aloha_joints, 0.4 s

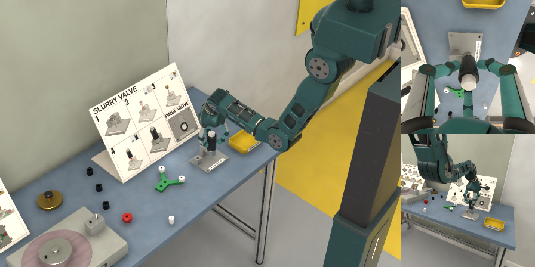R joints 3 13 84 -21 -63 -146, 514 -54 112, 0 1 -100, -84 54 1, 38, tips 0 -26 151, 25 14 152, -24 14 152. Torso joints 835. Base. Camera -453 1200 1497, 48 -59 -65, -78 -63 0
[0.048, 0.230, 1.467, -0.361, -1.100, -2.552, 0.26, 0.000, -0.026, 0.151, 0.025, 0.014, 0.152, -0.024, 0.014, 0.152, 0.835, 0.000, 0.000, 0.000]

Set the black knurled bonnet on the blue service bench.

[-0.035, 0.400, 1.185, -0.696, -1.542, -1.619, 0.25, 0.000, -0.026, 0.153, 0.022, 0.013, 0.153, -0.022, 0.012, 0.153, 0.835, 0.000, 0.000, 0.000]
